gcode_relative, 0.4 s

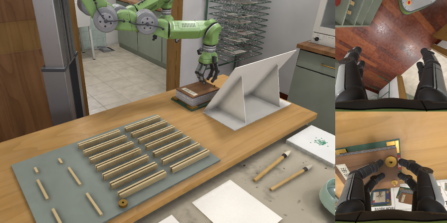R 624 -111 87, -1 0 -100, 89 46 -1, 32, tips 18 -24 146, 18 24 147, -18 24 146, -18 -24 146. L 438 354 168, 0 -1 -100, -94 33 0, 126, tips 19 74 147, 18 -74 147, -18 -74 147, -18 74 147. Base. Camera 352 -1447 651, 5 87 -49, 100 -5 2

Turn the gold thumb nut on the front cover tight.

T1 G91 G1 X8.8 Y13.5 Z0.0 A0.3 B-0.1 C50.6 S31.7
